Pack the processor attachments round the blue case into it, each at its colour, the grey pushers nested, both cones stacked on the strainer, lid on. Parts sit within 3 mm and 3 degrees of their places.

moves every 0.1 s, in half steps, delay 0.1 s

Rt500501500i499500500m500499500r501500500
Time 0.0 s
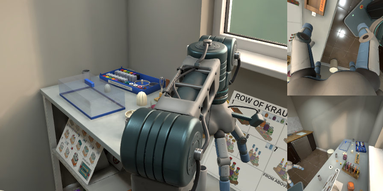C523 R529607413500600500402500481160t500407658i593500658m500593658r407500658e498557350

R500498500t500512500i488500500m500488500r512500500
R500496500
R500494500t500511500i489500500m500489500r511500500
Rt500510499i490500499m500490499r510500499
R500500500t500511500i489500500m500489500r511500500
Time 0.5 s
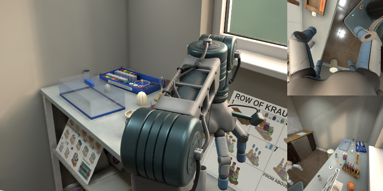C523 R529606413500600500402500481144t500419658i582500658m500582658r418500658e498557350

Rt500511500i489500500m500489500r511500500
Rt500512500i489500500m500489500r511500500
R500498500t500511500i489500500m500489500r511500500
R500488500t500511500i489500500m500489500r511500500e500488500
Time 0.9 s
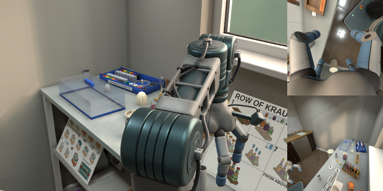C523 R529606413500600500402500481119t500432658i570500658m500570658r430500658e498557350

R500472500t500512500i489500500m500489500r511500500e500472500
R500458500t500512500i489500500m500489500r511500500e500460500
R500450500t500512500i489500500m500489500r511500500e501458502
R500450500t500512500i488500500m500488500r512500500e501458502
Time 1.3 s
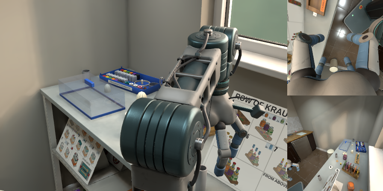C523 R529601413500600500402500481091t500447658i557500658m500557658r443500658e498552350

R500454500t500512500i488500500m500488500r512500500e500458500
R500462500t500513500i487500500m500487500r513500500e499458498
R500474500t500513500i487500500m500487500r513500500e498460496
Rt500513500i487500500m500487500r513500500
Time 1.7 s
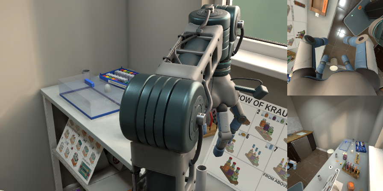C523 R530591413500600500402500481063t500462658i544500658m500544658r456500658e498543351

Rt500506500i487500500m500487500r513500500
Rt500502499i497500499m500497499r503500499
Rt500509496i487500495m500487495r513500495
Rt500502499i497500499m500497499r503500499
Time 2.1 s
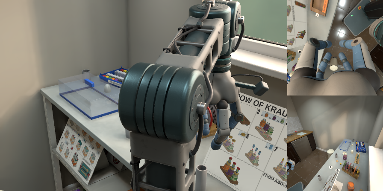C523 R530590413500600500402500481039t500472658i530500658m500530658r470500658e498540350

Rt500508497i486500495m500486495r514500495
Rt500512494i479500490m500479490r521500490 B503500504
Rt500516492i474500486m500474486r526500486 B509500511
Rt500495503i505500503m500505503r495500503 B516500521
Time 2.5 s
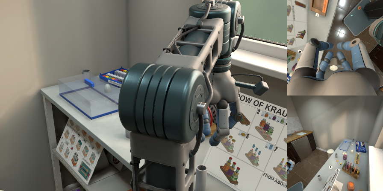C523 R529589414500600500402500481017t500481654i518500653m500518653r482500653e498540351

R497502503t500488507i515500508m500515508r485500508 B523501530
Rt500488506 B530501539
R496500502r491500504 B537502546
B543502553
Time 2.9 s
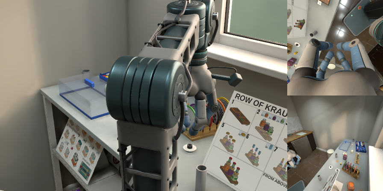C523 R517590427500600500404500472027t500476657i522500656m500522656r478500656e492540362

B548503559
R498500501 B552503565
B555504569
B559504573
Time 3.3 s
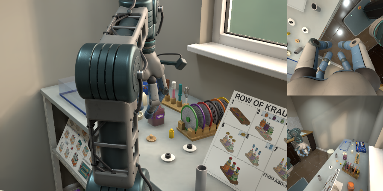C523 R488590453500600500411500455032t500475657i525500657m500525657r475500657e475540384

B561504575
B562505577
B563505579
B563505577
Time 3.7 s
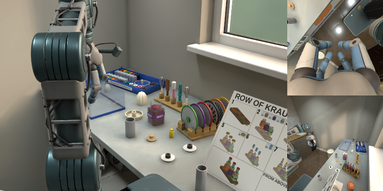C523 R445590477500600500424500435032t500475657i525500657m500525657r475500657e449540407

B561504574
B559504572
B556504569
B552504565
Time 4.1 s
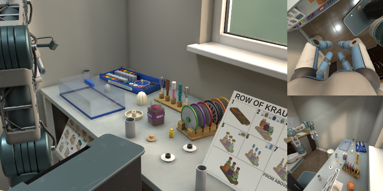C523 R397590490500600500441500419032t500475657i525500657m500525657r475500657e417540423

B547503559
B542503551
B537502544
B531502536
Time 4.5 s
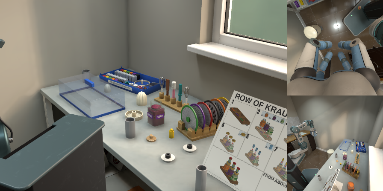C523 R357590492500600500458500409032t500475657i525500657m500525657r475500657e390540430

B523502529
B516501520
R504498500 B509501510
B504501503
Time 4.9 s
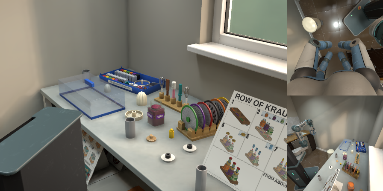C523 R337590490500600500467500406032t500475657i525500657m500525657r475500657e376540432

B503501496
R502500499 B506501489
B510501480
B514501471
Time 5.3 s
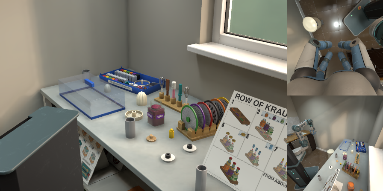C523 R336589492500600500466500406032t500475657i525500657m500525657r475500657e374540433

R501500502 B518500462
B522500454
B526500447
B529499439
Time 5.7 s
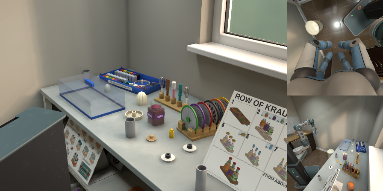C523 R339590501500600500457500410032t500475657i525500657m500525657r475500657e371540438

R501500502 B531498430
B534498426
B537497423
B539497419
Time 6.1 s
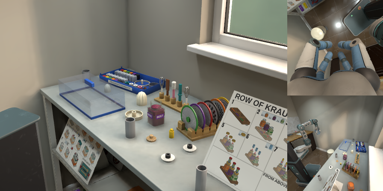C523 R347590516500600500442500419032t500475657i525500657m500525657r475500657e367540449

B540496417
B542496416
B543495415
B544495415
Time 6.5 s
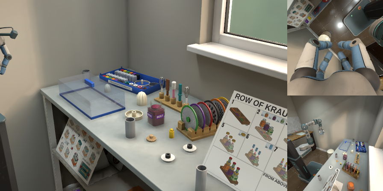C523 R361590534500600500424500435032t500475657i525500657m500525657r475500657e365540464

B544495416
B544495418
B543495420
B542495423
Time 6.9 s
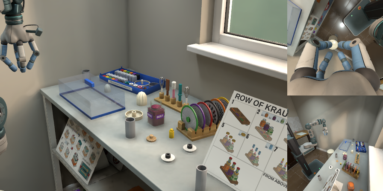C523 R382590548500600500410500457032t500475657i525500657m500525657r475500657e367540480

B541496426
B540496430
B538496433
B535496436
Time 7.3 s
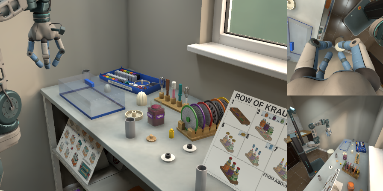C523 R403590557500600500402500480032t500475657i525500657m500525657r475500657e373540494

B532497442
B530497449
B527497453
B523498459
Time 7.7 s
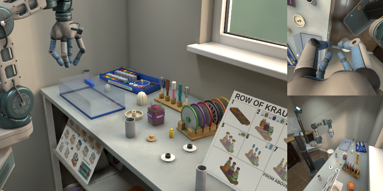C523 R422590560500600500400500499032t500475657i525500657m500525657r475500657e380540504

R499500498 B520498467
B516498472
B512498478
B509498486
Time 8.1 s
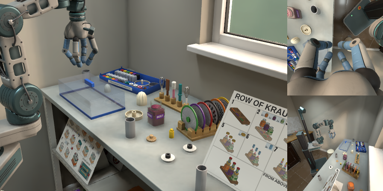C523 R434590561500600500401500512032t500475657i525500657m500525657r475500657e385540510

R498498501 B505498492
hold
hold
hold
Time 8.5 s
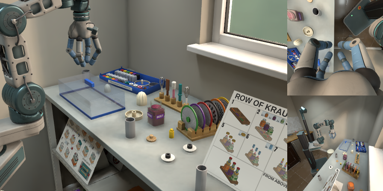C523 R436590562500600500401500514032t500475657i525500657m500525657r475500657e386540512

hold
hold
hold
hold
